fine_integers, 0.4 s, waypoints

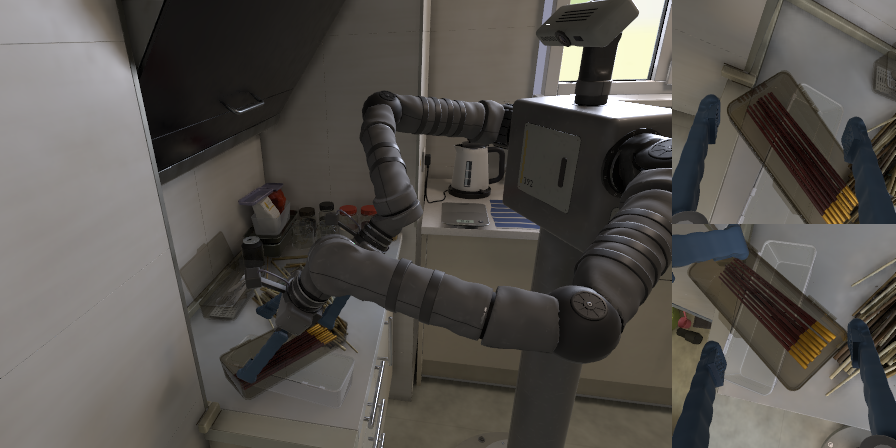R 620 65 154, 63 2 -78, -13 -98 -14, 124. L 762 146 153, 55 -37 -75, -29 -92 25, 124. Camera 731 811 654, -17 -90 -39, -98 21 -5
61984,6492,15403,-28737,2582,-10079,12400,76212,14609,15335,26449,-2913,8908,12400

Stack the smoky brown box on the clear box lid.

62738,6050,14550,-28565,-3042,-9260,12400,76450,13556,14407,29479,2959,7154,12400
